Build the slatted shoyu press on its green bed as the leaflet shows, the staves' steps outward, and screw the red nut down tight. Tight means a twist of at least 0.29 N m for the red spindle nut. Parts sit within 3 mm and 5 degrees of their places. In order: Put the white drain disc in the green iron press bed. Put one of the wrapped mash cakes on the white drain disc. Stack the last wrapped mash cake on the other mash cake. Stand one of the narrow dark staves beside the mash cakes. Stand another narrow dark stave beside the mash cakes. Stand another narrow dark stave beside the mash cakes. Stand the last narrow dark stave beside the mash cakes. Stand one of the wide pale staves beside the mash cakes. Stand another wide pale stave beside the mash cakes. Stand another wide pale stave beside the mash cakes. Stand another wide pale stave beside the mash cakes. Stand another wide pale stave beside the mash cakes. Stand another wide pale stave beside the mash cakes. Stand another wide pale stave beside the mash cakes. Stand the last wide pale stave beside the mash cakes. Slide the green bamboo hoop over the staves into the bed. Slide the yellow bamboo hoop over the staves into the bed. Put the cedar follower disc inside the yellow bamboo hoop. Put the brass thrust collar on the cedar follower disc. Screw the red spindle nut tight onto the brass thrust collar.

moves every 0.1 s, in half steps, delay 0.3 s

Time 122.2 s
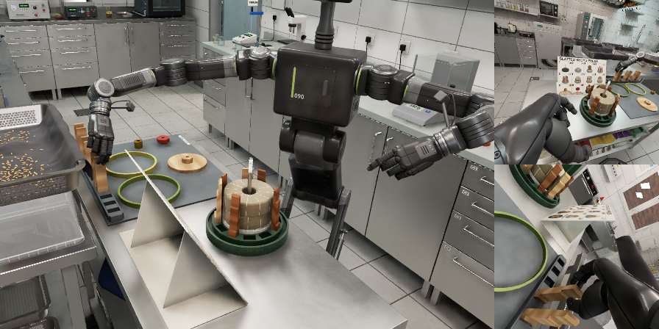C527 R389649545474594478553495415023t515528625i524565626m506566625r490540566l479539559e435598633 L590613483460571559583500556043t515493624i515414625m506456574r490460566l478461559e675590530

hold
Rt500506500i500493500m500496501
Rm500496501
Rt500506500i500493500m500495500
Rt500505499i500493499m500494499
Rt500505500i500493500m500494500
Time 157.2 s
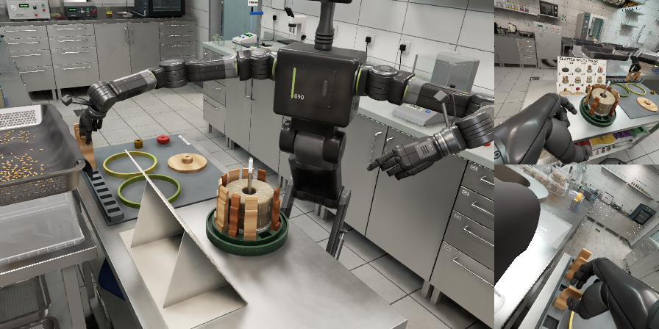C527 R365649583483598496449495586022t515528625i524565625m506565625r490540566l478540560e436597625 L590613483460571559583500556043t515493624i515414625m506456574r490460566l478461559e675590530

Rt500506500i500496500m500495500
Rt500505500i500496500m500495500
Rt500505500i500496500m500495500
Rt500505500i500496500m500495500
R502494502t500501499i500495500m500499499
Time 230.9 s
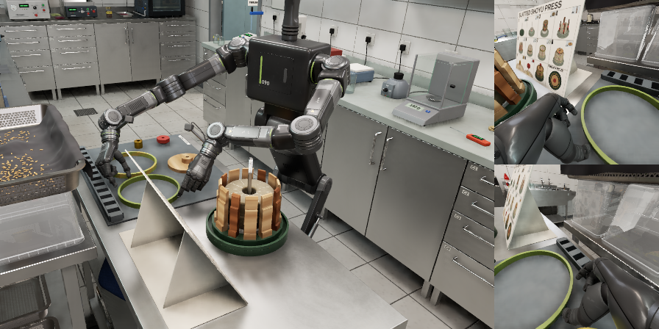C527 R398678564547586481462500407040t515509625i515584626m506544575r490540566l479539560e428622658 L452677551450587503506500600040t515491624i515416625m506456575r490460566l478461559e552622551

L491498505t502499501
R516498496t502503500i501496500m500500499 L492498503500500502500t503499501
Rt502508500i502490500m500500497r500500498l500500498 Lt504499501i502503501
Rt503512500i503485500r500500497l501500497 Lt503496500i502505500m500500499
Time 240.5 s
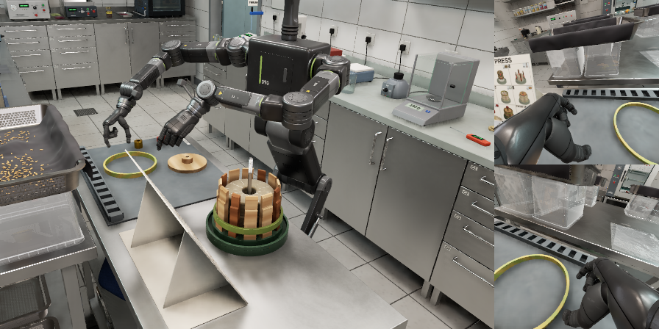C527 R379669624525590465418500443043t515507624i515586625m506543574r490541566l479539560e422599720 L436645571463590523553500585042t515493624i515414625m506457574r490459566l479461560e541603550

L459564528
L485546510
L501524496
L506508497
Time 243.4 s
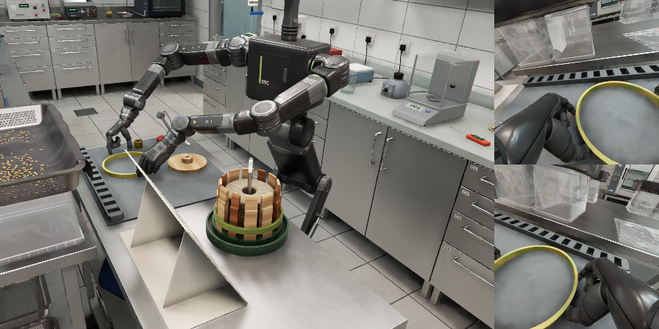C527 R382679622524591465418500443033t512516624i513583625m506544570r491541562l479540556e421602716 L415679587466591524558501582039t513490624i514415625m506457575r490460566l478461560e521619575

R513472490t504505500i502490499m500500497r500501497l500501498 L498472512
R518446483t504501501i502493500m500500497l500501498 L503446508502502502500
R529420474t504499501i502495500m500501499r499502499l500501499 L516418498i502505500
R549412457t504498501i502497500m500501501r500501501l500500501 L538410481t505496501i502500500e526458442
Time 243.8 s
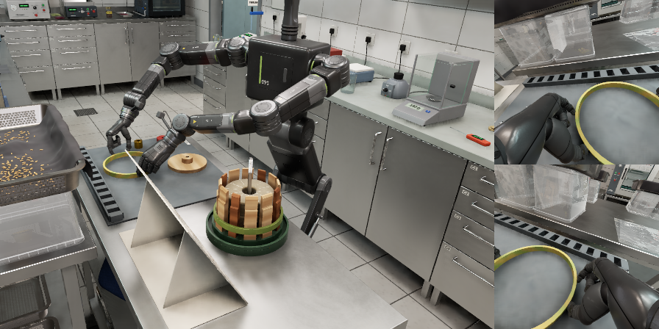C527 R382678622524591466418500443024t511522623i514577625m506544566r490540559l479540553e421602716 L415678587466591524558500582039t510489624i513415625m506457575r490460566l478461560e521619575

R572420436498494498500i502498500m500500503r500500503l501499502 L559420460502500502500t505498500i502503500m500500499l501500499e546462427
R588436423t504498500m500499504r500499503l501499503 L575438447t506494500i503509500m500500498r500500498l501500498e560472425
R593442416500494498500t504497500i502498500m500499504r500499503l501499503 L583442440502498500500t506490500i503514500m500500497r500500497l501500497e571474428
R591444417500494500500i502498500m500500504r500499503 L583442440502498500500t506489500i503514500m500500497r500500497e574472433
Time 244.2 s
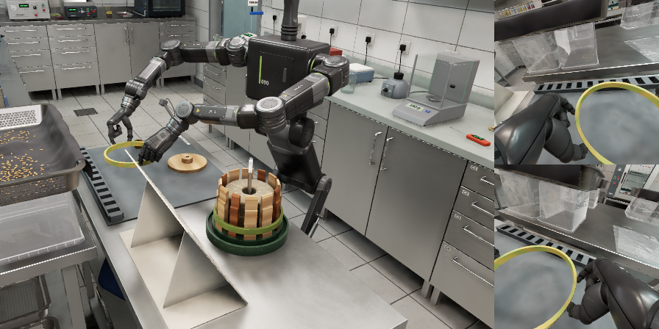C527 R387664617524591465418500443025t511521624i513577625m506544565r490542558l478541553e421598719 L420664583466591524558501582038t509488624i513413625m506457575r490460566l478461560e525613567

R592444419498492500500t504497501l500500502 L581444442t506489500i503514500m500500497r500500497l501500497e578470439
R594444418m500500502r500500502l500500502 L581444444502500502500t506490499i503513499m500500497r500500497e583472444
R594442418498494498500i502497500 L581442444502500502500t505491499i503513499m500500497r500500497l500500498e582470452
R594444418498494498500m500500501r500500501 L581444444502500502500t505494499m500500497r500500497l500500498e585470458
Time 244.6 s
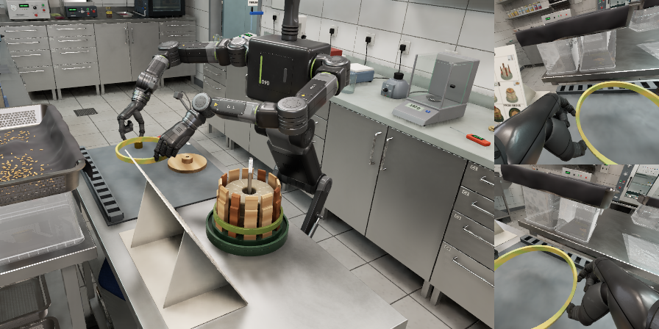C527 R402654603524591467419500441028t511519624i513579625m506543570r490541562l479540556e419598713 L437654570465591523555500584029t510482624i513418625m506456571r490460563l479461557e540607552

R594444418498492498500m500500501r500500501 L581444442502500502500t505497500i503510500m500500497l500500498e588468464
R594444420 L581444442t505500501i502508500m500500497r500499498l500499498
R596444418498492498500m500500501l500500501 L581442442502500500500t505501501i502507500m500499498l500499499
R594444420e498488399 L581444444t505502501i502505500m500500501r500498500l500499501
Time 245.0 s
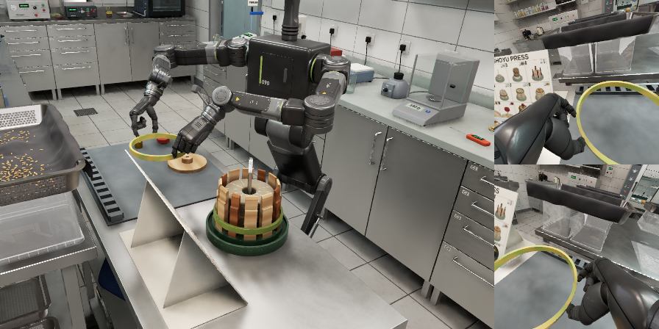C527 R418643589525591467420500440029t511518624i513580625m506543572r490541564l479540558e416599700 L454643556464591522553500585025t510478623i513420625m506456567r490460560l479461554e558602542

R594444420500492498500 L581444444502500502500t505502500m500500503r500499502l500500502
R594444420 L579444445t505502500i502504500m500500504r500500503l500500503
R596446420498494500500 L581444442500500502500t504503500m500500503r500501503l500501503e589472500
R594446420498494500500 L579446443i502503500m500500503r500501503e583470505
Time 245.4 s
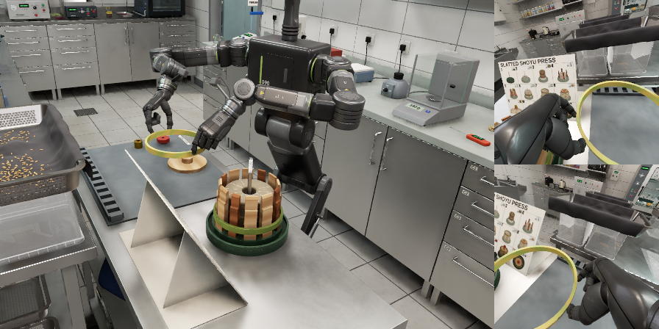C527 R435633574526591467422500438029t510518624i513580625m506543573r490541565l479540559e415598683 L471633543464591521551500586026t511480624i513421625m506456566r490459559l479460553e577596537

R594448422498492498500 L579450443500500500500e582476509
R596456422 L581456442502500500500m500500502l501500501e579484513
R598460420498494498500 L583458440502500502500t504498501i502508500m500500501
R598466418498492500500e557476399 L582468438m500500499r500500499l500500499
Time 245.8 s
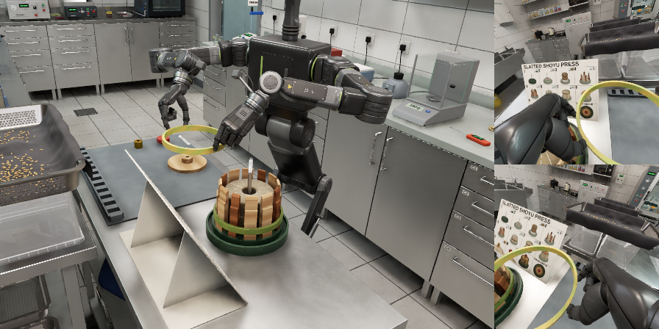C527 R451623559527591468423500436029t510518624i513580625m506543573r490541565l479540559e419594662 L488623529463591520549500587029t511482624i513419625m506456570r490459563l478461557e595590537

R600474418e565476400 L584474438500500502500t504497500i502509500m500500497r499499498l500499498
R600482418498492498500i502496500e572480405 L584482438m500500497
R600496420m500500499l500500499e579494410 L585496440500500500500t504499500i502508500r500499498
R591510425498494498500e576498423 L575510443500500502500i502507500r500500499
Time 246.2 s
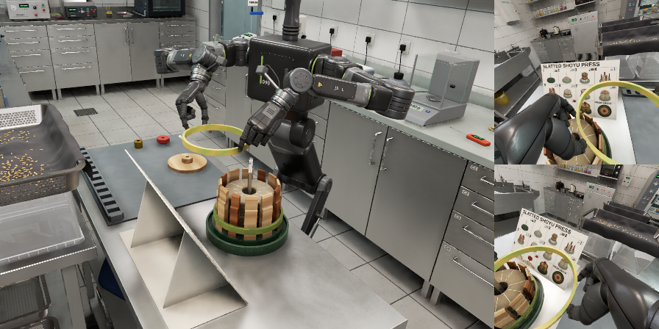C527 R468616544528591469425500433029t510518624i513580625m506543573r490541565l479540559e428590642 L507616515463591520547500588029t511481624i513419625m506456571r490459563l479461557e611588541

R580544436498494500500 L562544453
R560568453 L542568470500502500500
R541582472 L520580487i503508499
R525580489 L504580501
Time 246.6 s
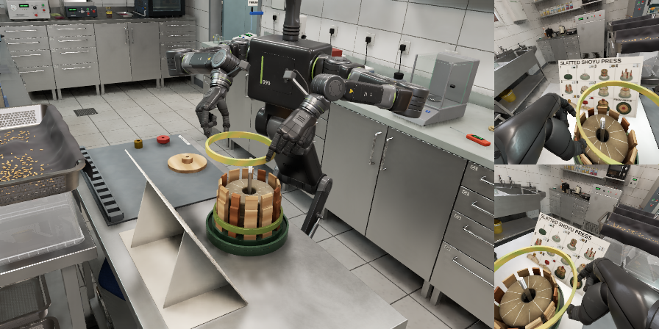C527 R486617529528591470427501432029t510518624i513580625m506543572r490541564l478540558e442587626 L525618501462591519544500590028t511481624i513419625m506456568r490459561l479460555e623588546

R516564498 L493564511500502502500
R512536500t505500500 L492536513e502502502
Rr500500499
R512500498i502496500 Li502507500m500500501
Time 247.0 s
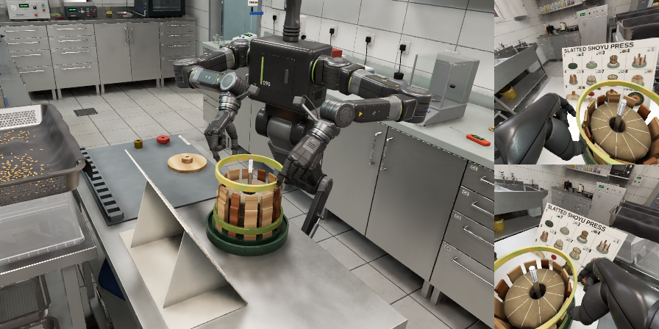C527 R491633524528591470427500431029t510518624i513580625m506543572r490541564l478540558e449595621 L530633496463591519544500590029t512481624i513419625m506456568r490459561l479460555e628592549

Rt505501500i502495500 Li502506500r500500501
Rm500500499r500500499l501500499 L489498512t503500500
Ri502494500m500500498 Ll500501501
Rr500500499
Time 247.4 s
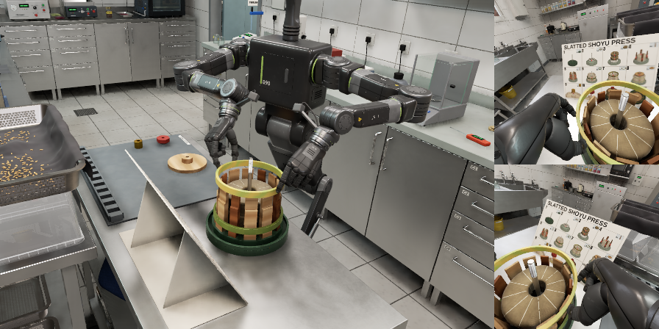C527 R491636524528591470427500431029t510518624i513580625m506543572r490541564l478540558e449598621 L531637496462591518543500590029t512481624i513419625m506456569r490459561l479460555e628592549

R510496503l500500499 Lt504498500i503508500
R511500507499496496500i502495500 L488498518502504500500l501500499
R509504509499496494500 L487500522502504498500i502508500m500500499r500500499
R507510507 L487506520502504498500i502507500
R509514505499498496500 L486512518
R510522501 L488522514
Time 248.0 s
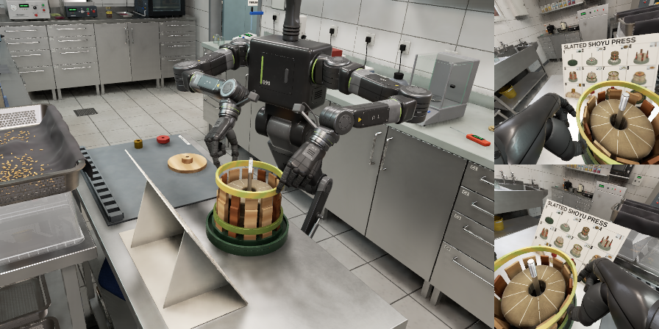C527 R491637524529591470428500431029t510518623i513580625m506543570r490540563l479540556e449598621 L531637496463591518543500590029t512481624i513419625m506456569r490459562l478461556e628592549

R512528500 L490528514
R512532500e508514497 L489534512
R512532500e508512497 L490532514
R512524498 L490524514
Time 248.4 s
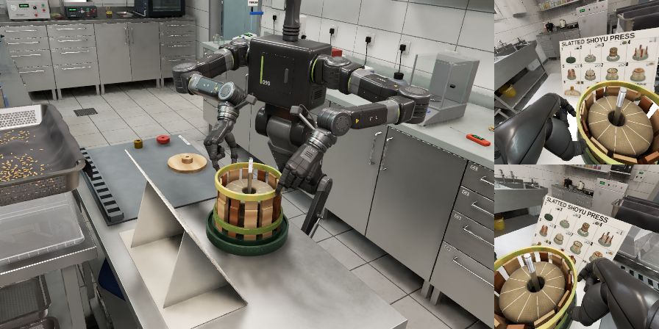C527 R491640525530591470427502431029t510518623i513580625m506543570r490540563l479540556e448601622 L530640498464591519544498590029t512481624i513419625m506456568r490459561l479460555e627593549

R512514500 L490514514
R512504500
L490502514
hold
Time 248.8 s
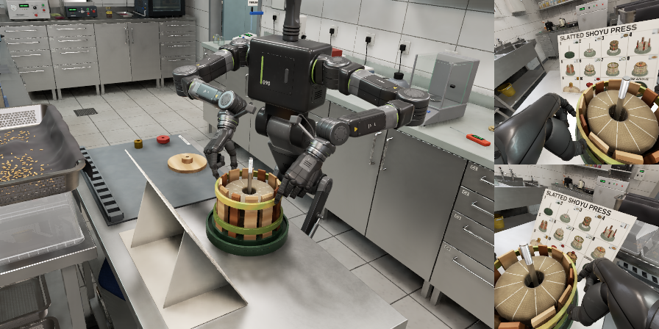C527 R491647525530591470427502431029t510518623i513580625m506543570r490540563l479540556e448603623 L530646498464591519544498590029t512481624i513419625m506456568r490459561l479460555e627594549

hold
R501500508t505500501i502496500m500500501l500500501 L499502504t503499500i502507500
R489500520t505495501i502500500m500500502r500500502l500500502 L512498496t503504501i502502501m500500503r500500502l500500502
R465504541500494500500t504491501i502505501m500500504 L531484488502510500500t503509501i502496501m500500505r500502503l500500503
R444506560500492500500t501491500i500508500r500500502l500500502 L548464479500520500500t501511500i501491500m500500505r500502503l500500503
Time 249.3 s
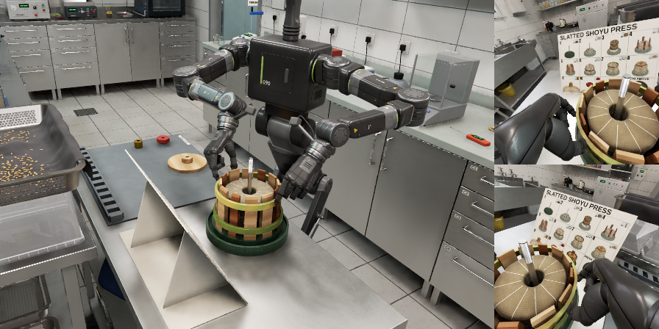C527 R491647525530590470428502431029t510518623i513580625m506543570r490540563l479540556e449604623 L530647498464591519544499590028t512481624i513419625m506456568r490459561l479460555e627595549

R427508583500486500500i500506500r500500502e422500581 L558434478498532500500m500500503r500500502
R423510597500482500500e419496598 L562412481500544502500r500500502l500500502
R417514604502480502500e424494607 L564398483500552502500
R417516604502480502500e433498616 L565396485500554502500r500500501
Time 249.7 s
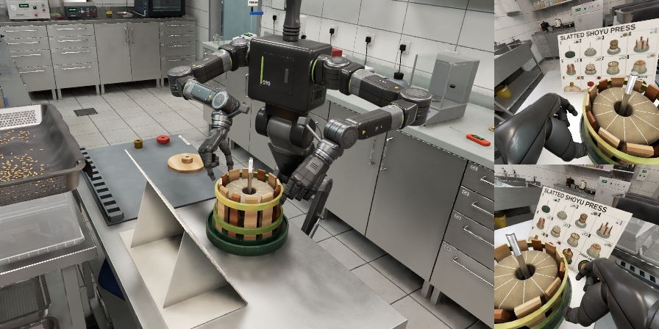C527 R485648532532590471430502429038t515510625i515584626m506543574r490540565l478540558e441605630 L536645495465591522550498587037t515489625i515417626m506456573r490461564l479461558e629594550

R419516602502480502500e444496619 L559404486498550502500
R419514602502480502500e454488619 L553414489500544502500
R417514602500480502500e462482622 L539438493500534500500
R417514602500480500500 L526460496500522500500
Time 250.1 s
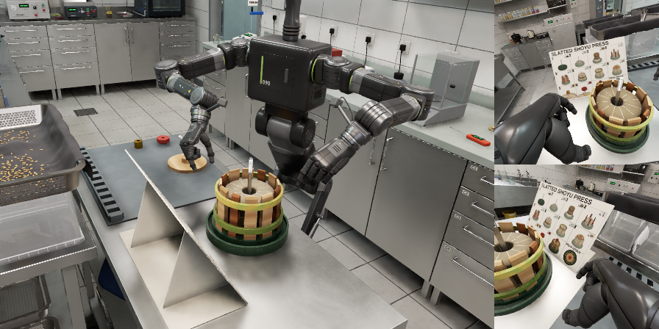C527 R469651551534591476440501420042t515508624i515586625m506543574r490540566l478540559e425605651 L549626491473591532575499566043t515493624i515413625m506456574r490461566l478461560e630591550

R417516602500480500500 L512482500
R419514602500480502500
R421514602500482502500
R419514602502480502500
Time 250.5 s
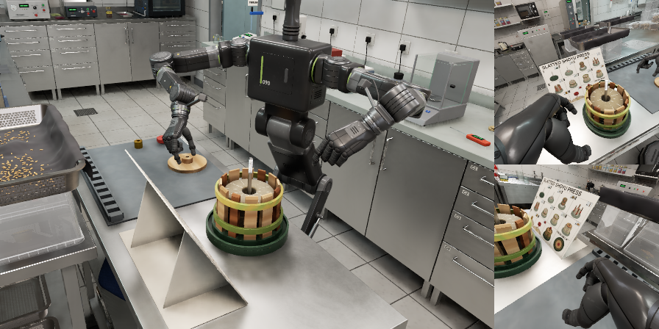C527 R452655571536591481451501413042t515508624i515586625m506543574r490540566l478540559e417602675 L558614489480591537589500547043t515493624i515413625m506456574r490460566l478461560e625588547

R417514602502480502500
R419514600500480502500
R419514602500480502500
R421516602500480502500
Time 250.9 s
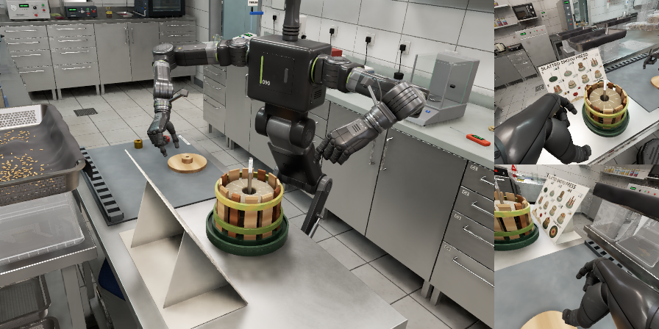C527 R435658591537592486463501407042t515508624i515586625m506543574r490540566l478540559e416598698 L558613489480591538589500546043t515493624i515413625m506456574r490460566l478461560e624588547

R425514597498480502500 L500498502
R431512588498482500500
R450510565500486500500e507490519
R467506541500490502500e503492510
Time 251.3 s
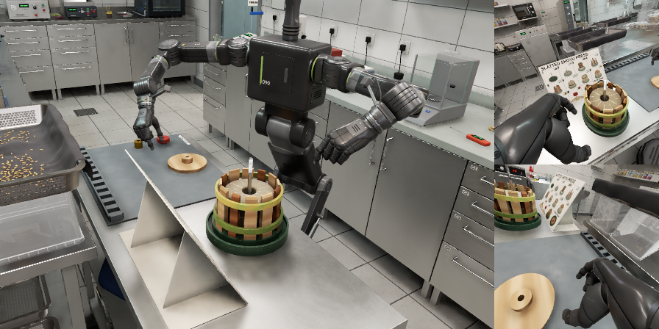C527 R418661611537592491475501403042t515508624i515586625m506543574r490540566l478540559e419597713 L558613489480591538589500546043t515493624i515413625m506456574r490460566l478461560e624588547

R484502518
hold
hold
hold
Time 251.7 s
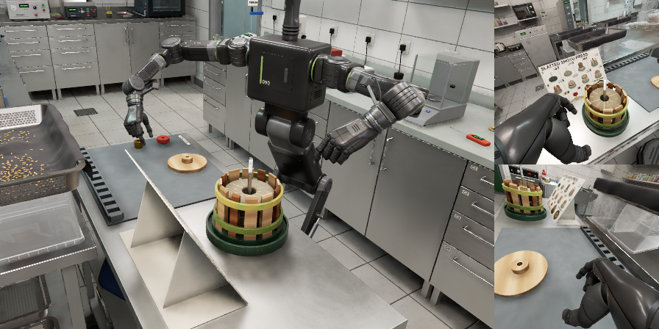C527 R407663625537593494485499401042t515508624i515586625m506543574r490540566l478540559e421596719 L558613490481591538589500546043t515493624i515413625m506456574r490460566l478461560e624588547

hold
hold
R500500500 L498498502
hold
R498500502 L498498502
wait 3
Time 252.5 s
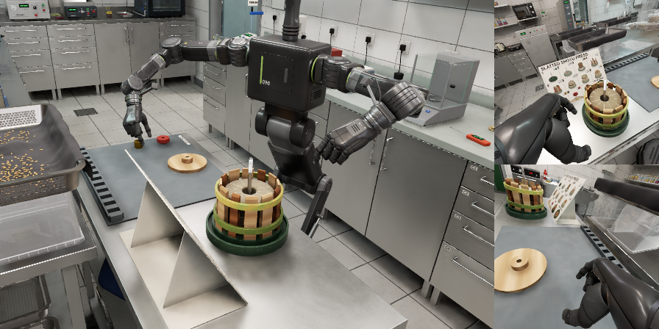C527 R406664625537593494486500401042t515508624i515586625m506543574r490540566l478540559e421596719 L558613489481591538589500546043t515493624i515413625m506456574r490460566l478461560e624588547

B500503499
B500510494
R502498500 B500522488
B501534482
B501544478
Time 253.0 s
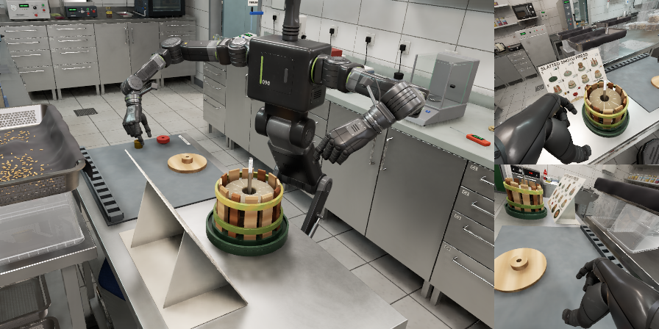C527 R406664626537593494486500401042t515508624i515586625m506543574r490540566l478540559e421596719 L558613489481591538589500546043t515493624i515413625m506456574r490460566l478461560e624588546

B502551473
B502558470
L498498500500502500500 B502562468
B502562468
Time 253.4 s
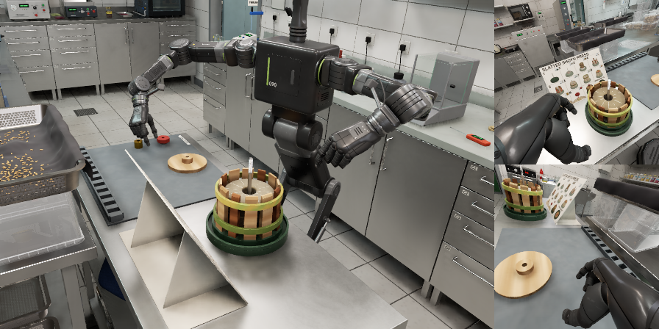C527 R412664625537593493482499402042t515508624i515586625m506543574r490540566l478540559e434596716 L558612483482591538591500542043t515493624i515413625m506456574r490460566l478461560e628588535

B503560468
B502555471
B502550474
R498500502500500498500 B501541478
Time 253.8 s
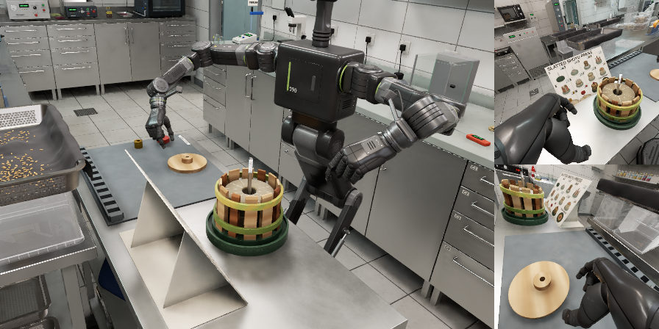C527 R431664619536593489472500404042t515508624i515586625m506543574r490540566l478540559e459596709 L563613464486591540595500532043t515493624i515413625m506456574r490460566l478461560e635588511

B501531483
B500520490
L497494508
hold
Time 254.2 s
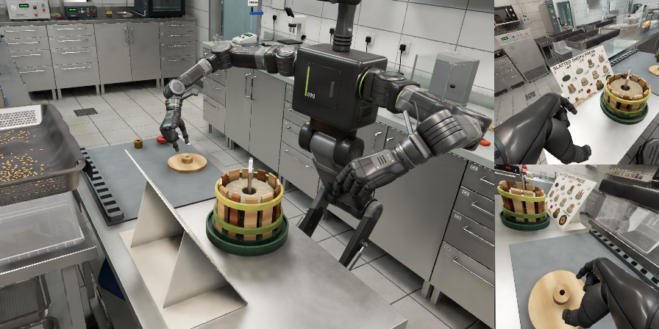C527 R445664613535593487465500406042t515508624i515586625m506543574r490540566l478540559e479596702 L564613448489590541597500525043t515493624i515413625m506456574r490460566l478461560e640588490

hold
hold
hold
hold
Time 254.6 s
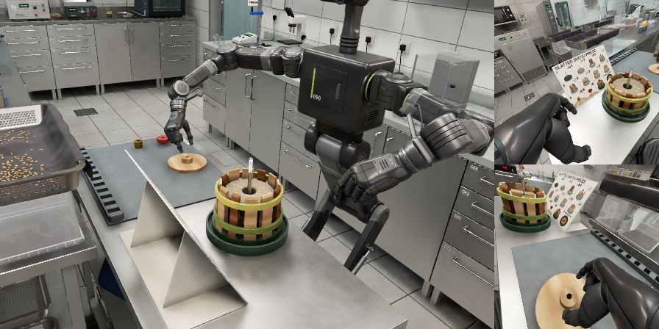C527 R448664612535593486463500407042t515508624i515586625m506543574r490540566l478540559e483596700 L564613445490591541597500523043t515493624i515413625m506456574r490460566l478461560e641588485

hold
hold
hold
R500500502t500502500i500499500
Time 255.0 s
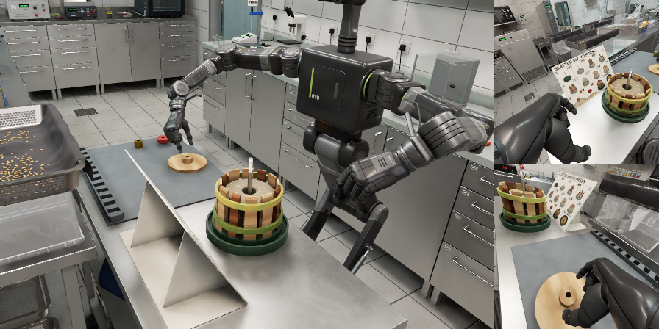C527 R447664612535593486463500407042t515508624i515586625m506543574r490540566l478540559e483596700 L564613445490591541597500523043t515493624i515413625m506456574r490460566l478461560e641588486

R504508497t500503500
R505520495500498500500t500509500i500493500m500500499r500500499
R507538493t500502500i500498500m500500501r499500500
R505548495t500505500i500495500m500501500r499500500
